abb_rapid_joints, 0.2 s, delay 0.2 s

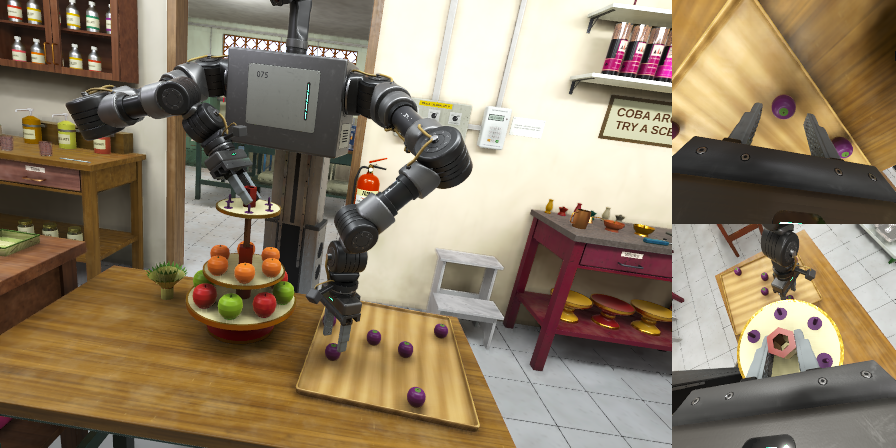R joints 67 20 -72 127 -68 -22 -84, 383 46 348, 5 67 -74, 100 -8 0, 29. L joints 73 37 -125 95 -45 -18 -80, 426 304 61, 0 0 -100, -72 -69 0, 59. Torso joints 876. Base. Camera 1208 440 578, -94 -20 -29, -25 96 13
T_ROB_R: MoveAbsJ [66.5,20.1,-71.8,126.6,-68.0,-22.0,-83.5], vmax, fine, tool0;
T_ROB_R: g_MoveTo 28.6;
T_ROB_L: MoveAbsJ [72.6,36.6,-125.2,95.2,-45.2,-17.6,-80.4], vmax, fine, tool0;
T_ROB_L: g_MoveTo 59.0;
Set_torso [875.9];
Set_base [0.0,0.0,0.0];

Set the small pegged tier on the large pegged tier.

T_ROB_R: MoveAbsJ [62.7,20.7,-72.9,124.9,-65.9,-24.3,-88.6], vmax, fine, tool0;
T_ROB_R: g_MoveTo 0.0;
T_ROB_L: MoveAbsJ [66.8,35.0,-122.8,88.2,-42.8,-17.5,-85.0], vmax, fine, tool0;
T_ROB_L: g_MoveTo 46.0;
Set_base [-0.2,0.0,0.0];
